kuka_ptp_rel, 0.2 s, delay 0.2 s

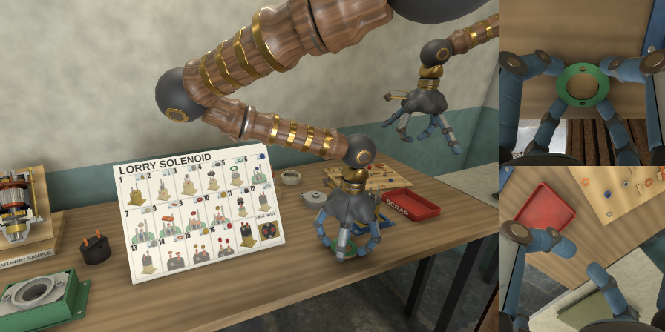R joints 60 97 -116 129 -101 65 -22, 504 -276 208, 0 0 -100, 2 -100 0, 26, tips 0 -23 163, 144 0 159, 0 22 163, -146 0 158. L joints 42 70 -139 133 -140 73 63, 315 119 22, 0 0 -100, 71 -71 0, 68, tips 0 45 179, 43 0 178, 0 -43 179, -44 0 179. Torso joints 456. Base. Camera -191 553 569, 86 -28 -43, -32 -95 -3

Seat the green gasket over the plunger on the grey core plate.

R: GRIP(26.0)
L: PTP_REL {A1 -0.03, A2 0.33, A3 0.45, A4 0.64, A5 0.43, A6 0.42, A7 0.15}
L: GRIP(52.1)
